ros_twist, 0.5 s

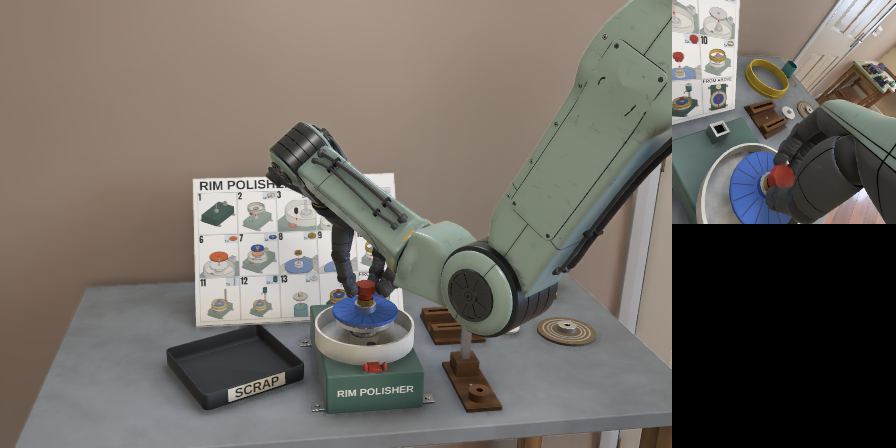R 614 -35 167, 0 0 -100, 2 -100 0, 25, tips 19 34 149, 28 79 150, 5 79 150, -16 73 146. Base. Camera -258 573 643, 79 -51 -34, -54 -84 1

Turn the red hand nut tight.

twist: {linear: {x: 0.000, y: 0.000, z: 0.000}, angular: {x: 0.00, y: 0.00, z: 0.00}}
gripper: {position: 0.046}
thumb: {thumb_x: 0.000, thumb_y: -0.023, thumb_z: 0.000}
index: {index_x: -0.002, index_y: 0.020, index_z: 0.000}
middle: {middle_x: 0.000, middle_y: 0.021, middle_z: 0.000}
ring: {ring_x: 0.000, ring_y: 0.029, ring_z: 0.000}
cmd_vel: {linear: {x: 0.000, y: 0.000}, angular: {z: 0.000}}
